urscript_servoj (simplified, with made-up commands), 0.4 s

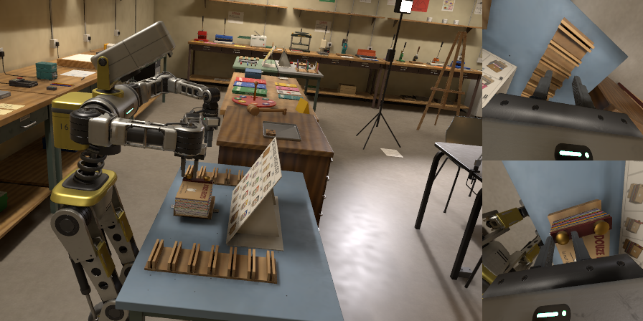R joints 88 2 -95 101 -93 86 -167, 320 75 126, -1 0 -100, 100 -6 -1, 34. L joints 100 79 -98 119 -88 90 60, 360 345 173, 0 0 -100, -36 93 0, 40. Torso joints 437. Base. Camera 507 -1380 742, 0 94 -35, 99 3 10
right: servoj([1.5315, 0.0311, -1.6513, 1.7587, -1.6187, 1.4967, -2.9180])
right: rq_move(176)
left: servoj([1.7395, 1.3840, -1.7171, 2.0700, -1.5350, 1.5721, 1.0527])
left: rq_move(162)
set_torso([0.437])
set_base([0.000, 0.000, 0.0000])

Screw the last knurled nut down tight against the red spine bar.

right: servoj([1.5234, 0.0339, -1.6440, 1.7615, -1.6272, 1.5027, -2.4027])
right: rq_move(253)
set_base([0.000, 0.000, -0.0001])
